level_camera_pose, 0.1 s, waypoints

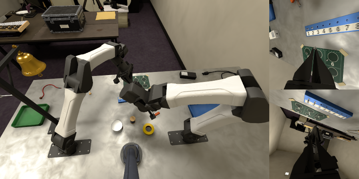R 23 503 358, -22 50 83, -76 44 -47, 12. L -20 557 464, 57 80 -18, -78 60 20, 4. Camera 1437, 0 80 60, 100 0 0
R506626340478550583424544453012 L495639366557580482422560520004

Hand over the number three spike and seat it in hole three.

R505626342477551583424544452012 L500637357559574469420557484004
